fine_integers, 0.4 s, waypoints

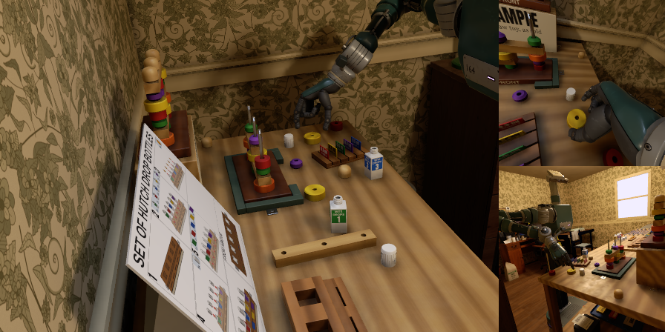R 403 -289 51, 21 34 -91, 87 -50 2, 43, tips 15 7 124, 15 87 126, 7 43 74, -10 40 66, -21 39 59. Base. Camera 712 920 572, -9 -89 -45, -98 15 -10
40341,-28921,5059,-25054,-14574,-5405,4331,1526,687,12425,1505,8728,12570,659,4308,7395,-987,4047,6612,-2097,3945,5927,0,0,0

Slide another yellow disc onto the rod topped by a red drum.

40402,-28863,1765,-25042,-14563,-5400,3348,1529,1441,12425,1508,8103,12570,660,4309,7406,-991,4051,6630,-2140,3943,5856,1,2,0
